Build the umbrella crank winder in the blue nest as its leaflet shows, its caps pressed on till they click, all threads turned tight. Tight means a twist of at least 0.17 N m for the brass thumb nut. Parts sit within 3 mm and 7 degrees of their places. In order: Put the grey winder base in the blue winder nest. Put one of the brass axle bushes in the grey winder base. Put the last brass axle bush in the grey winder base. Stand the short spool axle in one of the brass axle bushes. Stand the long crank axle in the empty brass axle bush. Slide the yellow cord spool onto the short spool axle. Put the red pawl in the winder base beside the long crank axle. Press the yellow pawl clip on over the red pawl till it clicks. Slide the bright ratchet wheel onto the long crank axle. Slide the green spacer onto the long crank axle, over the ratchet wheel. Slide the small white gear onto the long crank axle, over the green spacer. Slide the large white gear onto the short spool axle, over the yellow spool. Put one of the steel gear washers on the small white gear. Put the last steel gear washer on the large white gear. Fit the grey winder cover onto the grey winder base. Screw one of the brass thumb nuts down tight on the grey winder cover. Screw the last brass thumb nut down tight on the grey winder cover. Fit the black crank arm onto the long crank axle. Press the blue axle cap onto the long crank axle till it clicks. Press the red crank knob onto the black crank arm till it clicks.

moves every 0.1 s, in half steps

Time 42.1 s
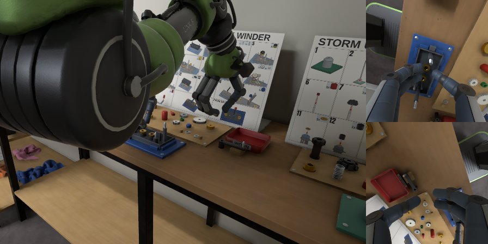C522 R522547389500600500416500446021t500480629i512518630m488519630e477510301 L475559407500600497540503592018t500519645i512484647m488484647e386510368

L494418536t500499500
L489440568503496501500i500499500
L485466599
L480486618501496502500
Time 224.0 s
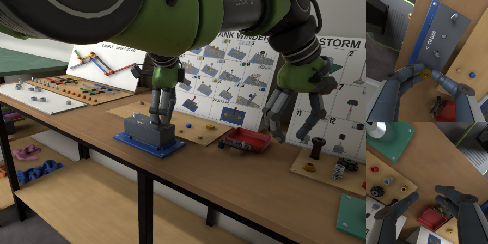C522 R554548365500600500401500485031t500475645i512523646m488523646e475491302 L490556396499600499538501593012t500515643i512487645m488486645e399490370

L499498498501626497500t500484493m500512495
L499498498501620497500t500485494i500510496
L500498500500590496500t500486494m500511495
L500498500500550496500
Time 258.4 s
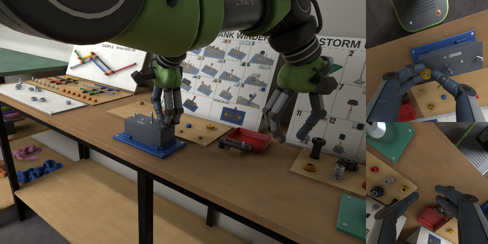C522 R554548365500600500401500485031t500475645i512523646m488523646e475491302 L490556396500600500448500585012t500516643i512488645m488486646e415487371

L499498498500574500500t500480491i500515494m500519492
L499498498500604500500t500481492m500517493
L499498498500622500500t500482492i500514494m500516493
L499498498499630498500t500483493i500513495m500515494
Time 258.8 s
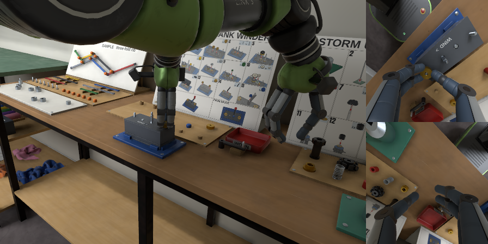C522 R554548365500600500401500485031t500475645i512523646m488523646e475491302 L490556396499600499500501600012t500516643i512488645m488487645e406489370

L499498498501632497500t500484493i500512495m500514494
L499500498501630497500t500485494m500513495
L499500498501626497500
L499498498501618497500i500511496
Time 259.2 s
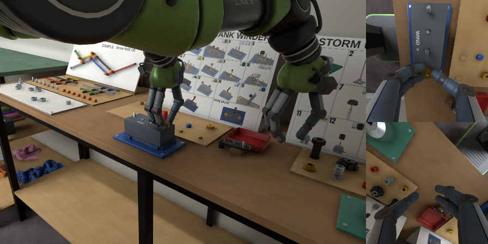C522 R554548365500600500401500485031t500475645i512523646m488523646e475491302 L491556395498600500570502571012t500516643i512487645m488487646e394491369

L500498500500588496500t500486495m500512496
L500498500500550496500
Lt500487495i500511496
Lt500488495i500510496m500511495
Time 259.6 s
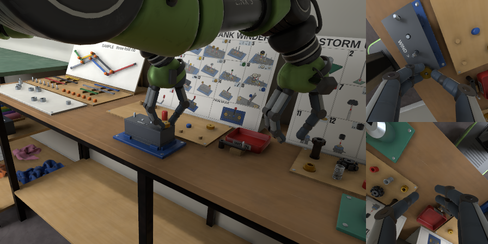C522 R554548365500600500401500485031t500475645i512523646m488523646e475491302 L491556396499600501592500539012t500516643i512487645m488487646e391491369

Lt500489496i500509497m500510496
Lt500491496i500508497m500509496
Lt500496499i500504499m500504499
L497500499500498500500t500501500i500499500m500499500
L497500499500496500500t500501500i500498500m500498500
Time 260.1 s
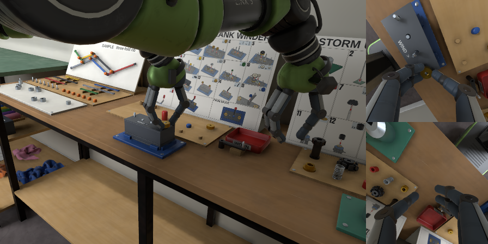C522 R554548365500600500401500485031t500475645i512523646m488523646e475491302 L491556396500600500592500539015t500518644i512486646m488485646e391491369

L497500499500494500500t500502500i500497500m500497500
L497500499500470500500i500498500
L497500499500432500500m500499500
L497498499500400500500
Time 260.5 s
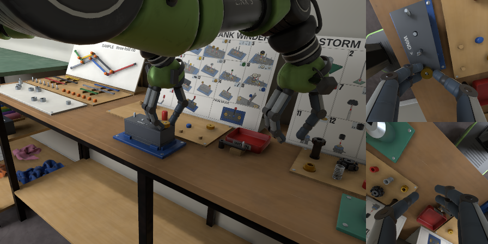C522 R554548365500600500401500485031t500475645i512523646m488523646e475491302 L490556395499600500580501560019t500520644i512484646m488483646e392491369

L497498499500376500500
L498498501502364499500
L500498500502356499500t500499499
L500498500503354501500
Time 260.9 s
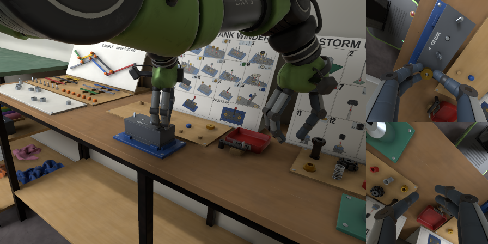C522 R554548365500600500401500485031t500475645i512523646m488523646e475491302 L490556395500600499511501599019t500520644i512484646m488483646e401490370

L498498501501354502500
L497496499501370502500
L497496499501414502500t500499500
L497496499501458502500t500498501i500498500m500499500
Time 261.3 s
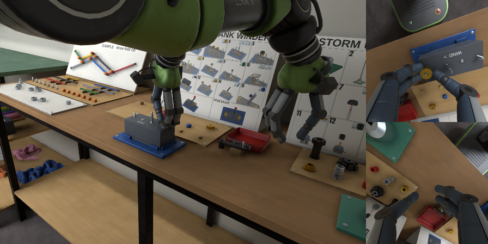C522 R554548365500600500401500485031t500475645i512523646m488523646e475491302 L490556396501600500446500584019t500519643i512483646m488483646e414487371

Li500498500
Li500498500
L497500499i500499500m500499500
Lt500501501m500501500
Lt500490497i500509498m500510497
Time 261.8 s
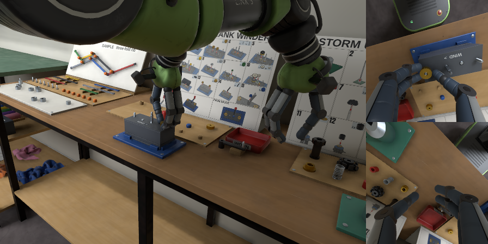C522 R554548365500600500401500485031t500475645i512523646m488523646e475491302 L490556396500600500443500582019t500519645i512482646m488482646e415487371

L499500498498502501500t500479491i500517494m500519493
L499500498500504500500t500474486i500521491m500522490
L499498498500510500500t500478488i500516493m500519491
L499498498500526500500t500482492i500512496m500516494
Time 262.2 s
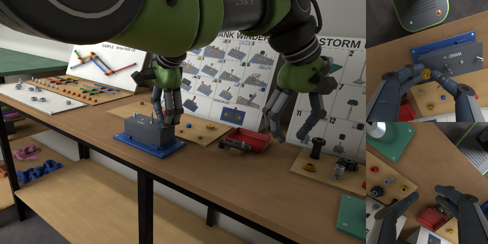C522 R554548365500600500401500485031t500475645i512523646m488523646e475491302 L490556396500600500447500585012t500515643i512487645m488486645e415487371

L499498498500548500500
L499498498500582500500t500483493
L499498498500608500500t500484494i500512496m500514495
L499498498500626500500t500486494i500510496m500512495
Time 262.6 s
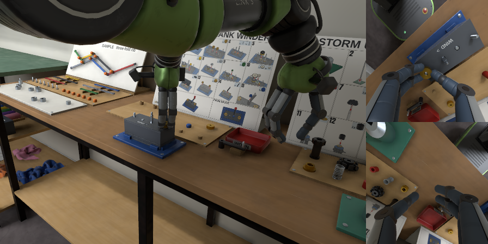C522 R554548365500600500401500485031t500475645i512523646m488523646e475491302 L490556396499600499493501600012t500516644i512486645m488486646e409489370

L499498498501632497500t500487495i500509497m500511496
L499500498501632497500t500488496i500507498m500509497
L497500499501630497500t500489496m500508497
L497498497501626497500t500490497i500506498
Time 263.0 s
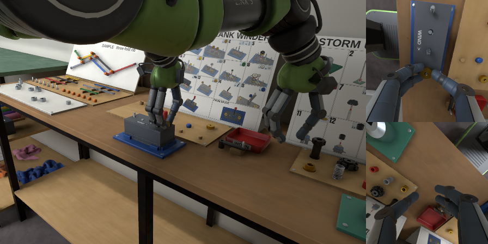C522 R554548365500600500401500485031t500475645i512523646m488523646e475491302 L491556395498600499566502575013t500516644i512486646m488486646e396491369

L497498499501616497500t500491497i500505498m500507498
L499500498500582496500t500492498m500506498
L500500500500544496500t500493497i500504498
Lt500493498m500505498
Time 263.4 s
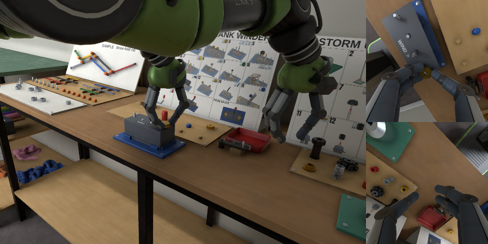C522 R554548365500600500401500485031t500475645i512523646m488523646e475491302 L491556395499600500592500539013t500516644i512485646m488486646e391491369

L497498499t500494498i500504499
hold
Lt500495498i500503499m500504498
Lt500498499i500501499m500502499
L497500499500498500500t500501500i500499500m500499500
L497500499500496500500t500502500i500498500m500498500
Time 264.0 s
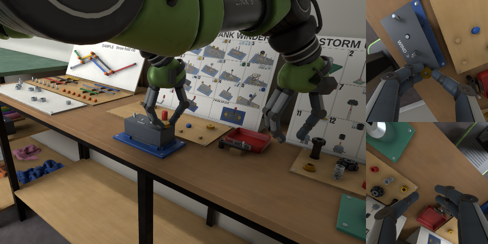C522 R554548365500600500401500485031t500475645i512523646m488523646e475491302 L491556395500600500592500539015t500517644i512485646m488485646e391491369

L497500499500492500500t500503500i500497500m500497500
L497500499500462500500t500502500
L497498499501426502500
L497498499501394502500
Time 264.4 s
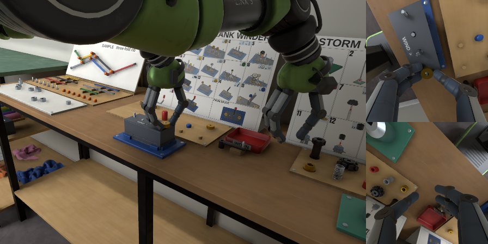C522 R554548365500600500401500485031t500475645i512523646m488523646e475491302 L490556395499600499583501556021t500520645i512482646m488483646e392491369

L498498501502374499500
L498498501502362499500
L500498500502356499500
L500498500503354501500
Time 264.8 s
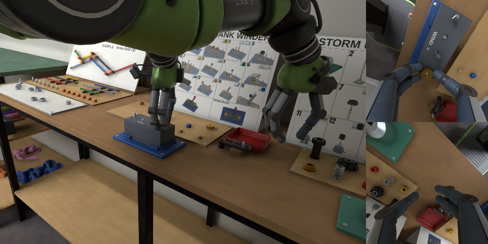C522 R554548365500600500401500485031t500475645i512523646m488523646e475491302 L490556395500600499518501598021t500521645i512482646m488483646e402490370

L498498501501354502500t500499500
L497498499501376502500
L497498499501422502500
L497498499m500498500
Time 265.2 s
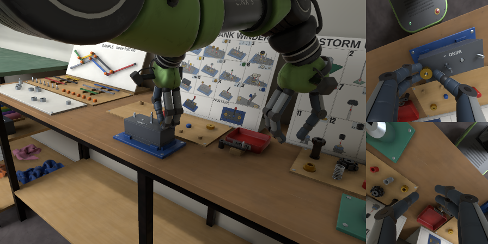C522 R554548365500600500401500485031t500475645i512523646m488523646e475491302 L490556396500600500447500585020t500520645i512482646m488482646e414487371

Lt500501500i500499500m500497500
Lt500501501i500498501
Lt500502501
hold
L498498501500502500500t500494498i500505499m500506499
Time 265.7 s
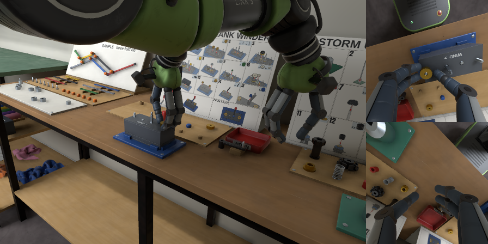C522 R554548365500600500401500485031t500475645i512523646m488523646e475491302 L490556396500600500443500582024t500521645i512480646m488480646e415487371

Lt500483494i500513496m500513496
L497500499500504500500t500474487i500521492m500521492
L499500498500512500500t500476488i500519492m500519492
L499498498500528500500t500478489
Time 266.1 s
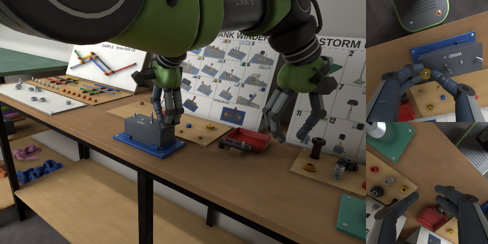C522 R554548365500600500401500485031t500475645i512523646m488523646e475491302 L490556396499600500446500584012t500515643i512486645m488485645e415487371

L499498498500556500500t500480491i500516494m500517494
L499498498499588498500t500481491i500515494m500516494
L499498498499612498500m500515494
L499498498502626499500t500482493i500514495m500513495
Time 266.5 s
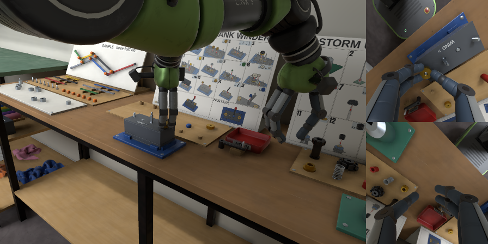C522 R554548365500600500401500485031t500475645i512523646m488523646e475491302 L490556396499600499487501599012t500515643i512486645m488486645e408489370

L498498496502632499500t500483493i500513495
L498498496502634499500t500484493i500512495m500512495
L499498498501630497500t500485494m500511496
L499500498501624497500t500486495i500511496m500510497
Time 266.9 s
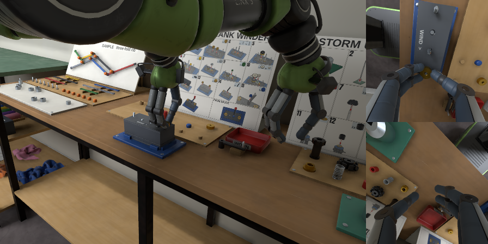C522 R554548365500600500401500485031t500475645i512523646m488523646e475491302 L491556395498600500562502579012t500515643i512486645m488486645e396491369

L497500499500610496500t500487495i500510496
L498498501500574496500m500509496
Lt500488496i500509497m500508497
Lt500489496i500508497
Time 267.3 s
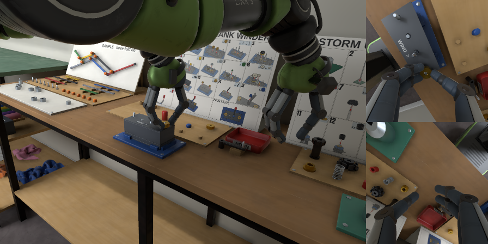C522 R554548365500600500401500485031t500475645i512523646m488523646e475491302 L491556396500600500592500540013t500515644i512486646m488486645e391491369

Lm500507497
Lt500490496i500507497
Lt500493497i500505498m500505498
Lt500498499i500502499m500502499
L497500497500498500500t500501500i500499500m500499500
L497500497500496500500t500502500i500498500m500498500
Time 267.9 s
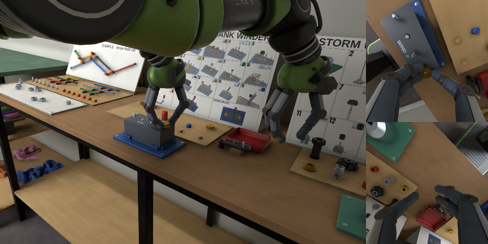C522 R554548365500600500401500485031t500475645i512523646m488523646e475491302 L491556396500600500592500539015t500517644i512485646m488485646e391491369

L497498499500488500500t500502500i500497500m500497500
L497500499500456500500i500498500m500498500
L497500499501420502500
L497500499501390502500
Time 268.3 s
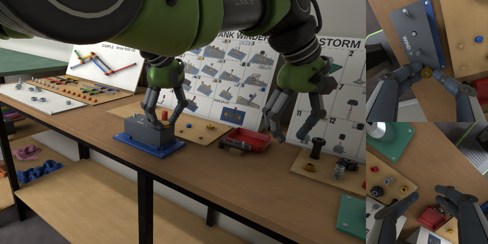C522 R554548365500600500401500485031t500475645i512523646m488523646e475491302 L490556395499600500581501559020t500520644i512482646m488483646e392491369

L498498501500370500500
L498498501502360499500
L500498500502354499500
L500498500503354501500
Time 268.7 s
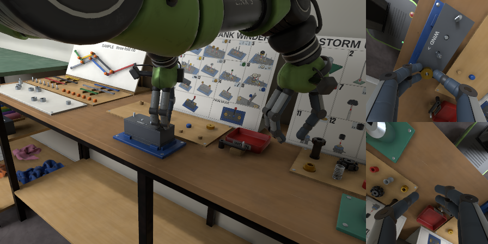C522 R554548365500600500401500485031t500475645i512523646m488523646e475491302 L490556395500600499513501599020t500520644i512482646m488483646e403490370

L498498501501354502500
L497496499501386502500t500499499
L497496499501432502500t500499500
hold
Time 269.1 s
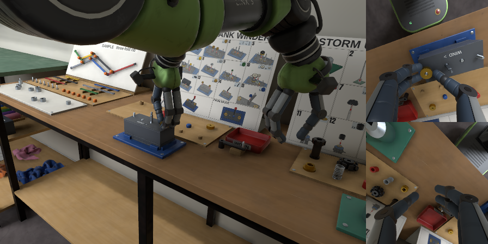C522 R554548365500600500401500485031t500475645i512523646m488523646e475491302 L490556396500600500446500584020t500519644i512482646m488482646e414487371

hold
hold
Lt500502501i500499501m500499501
L500500500500502500500t500500501i500501500m500500501
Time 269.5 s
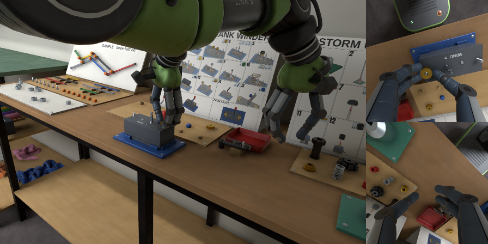C522 R554548365500600500401500485031t500475645i512523646m488523646e475491302 L490556396500600500443500582021t500520645i512482646m488482646e415487371

Lt500488496i500509497m500509497
L497500499500504500500t500477490i500518493m500518493
L497498499500508500500t500473486i500521491m500521491
L497498499500522500500t500477488i500519492m500518492
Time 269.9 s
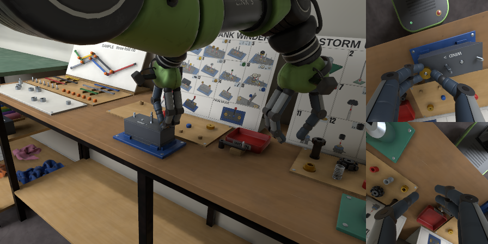C522 R554548365500600500401500485031t500475645i512523646m488523646e475491302 L490556396499600500446500584012t500515643i512486645m488486645e415487371

L499498498499542498500t500480490i500517493m500517493
L499498498499574498500t500482492i500516494m500515494
L499498498500604500500t500483493i500515495m500514495
L499498498502622499500t500484493m500513495
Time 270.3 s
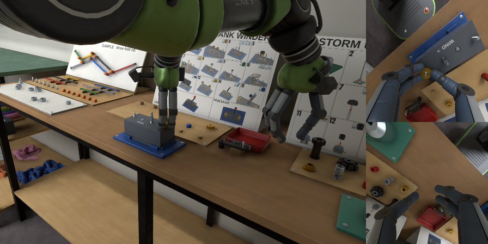C522 R554548365500600500401500485031t500475645i512523646m488523646e475491302 L490556396499600499490501599012t500515643i512486646m488486645e409489370

L499498498502630499500i500514494
L499498498501632497500t500486494i500512495m500511496
L499498498501632497500t500487495i500511495m500510496
L497500499501626497500t500488496i500511496m500509497
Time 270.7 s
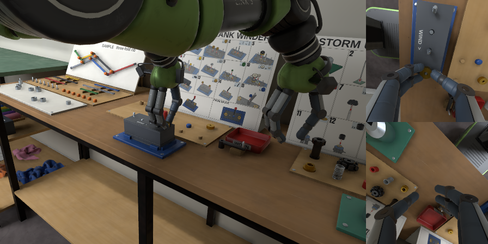C522 R554548365500600500401500485031t500475645i512523646m488523646e475491302 L491556395498600499563502577012t500515644i512486646m488486645e397491369

L497500499501620497500t500489496i500510496
L498498501501590497500m500508497
Lt500489496i500509496
Lt500490497i500509497m500507498
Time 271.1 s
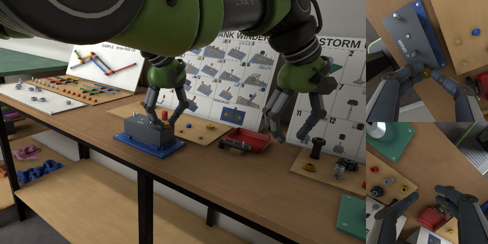C522 R554548365500600500401500485031t500475645i512523646m488523646e475491302 L491556396499600501592501540013t500516644i512486646m488486646e391491369

L499498498499506498500i500508497
Lt500491497m500506498
Lt500492497
Lt500493498i500506498m500505498
L497498499500498500500t500497499i500503499m500502499
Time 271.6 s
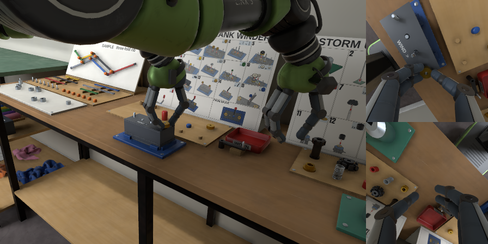C522 R554548365500600500401500485031t500475645i512523646m488523646e475491302 L491556396500600500592500538013t500516644i512485646m488486646e391491369

Lt500501500i500499500m500499500
L497500499500496500500t500502500i500498500m500498500
L497500499500496500500t500503500i500497500m500497500
L497500499500470500500
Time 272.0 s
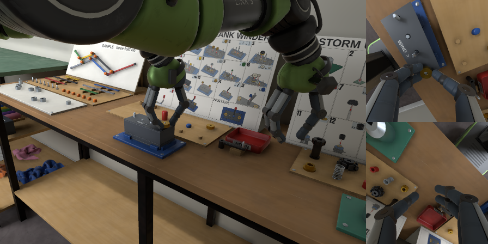C522 R554548365500600500401500485031t500475645i512523646m488523646e475491302 L491556396500600500592500540018t500518645i512483646m488484646e391491369

L497500499500432500500
L497498499500400500500
L497498499500376500500
L498498501502364499500
